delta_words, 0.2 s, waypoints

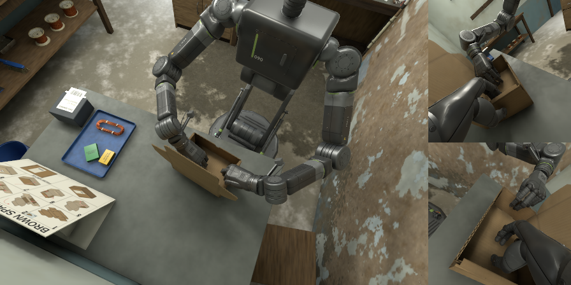R -36 883 317, 1 100 1, 82 0 -57, 28, tips 15 25 124, 24 69 125, 6 68 125, -10 41 65, -21 39 58. L 100 850 239, -19 97 12, 84 23 -49, 7, tips 16 -35 123, 23 -57 124, 5 -57 123, -10 -44 56, -21 -41 52. Base. Camera 900, 4 91 41, 100 -4 0

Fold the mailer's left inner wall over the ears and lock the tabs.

R down 1 near 1 tipaway 0 close 1t500500501i499499500m500500500r500500500l500500500 L right 1 down 21 away 3 tipaway 1 tipright 1 close 7t502476490i498509497m500509496r500501500l500499499 B500500500
